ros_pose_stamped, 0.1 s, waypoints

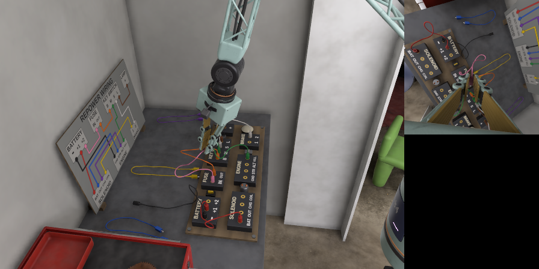R 730 -225 215, 25 -8 -97, 80 -54 25, 13. Base. Camera 528 738 1027, 17 -77 -61, -98 -18 -6
pose: {position: {x: 0.7298, y: -0.2249, z: 0.2154}, orientation: {x: 0.872, y: 0.471, z: 0.092, w: 0.094}}
gripper: {position: 0.0127}
base: {forward: 0.0000, left: 0.0000, turn_left: 0.000}

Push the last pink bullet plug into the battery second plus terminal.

pose: {position: {x: 0.7272, y: -0.2200, z: 0.2167}, orientation: {x: 0.876, y: 0.461, z: 0.102, w: 0.092}}
gripper: {position: 0.0000}
base: {forward: 0.0001, left: 0.0000, turn_left: 0.000}
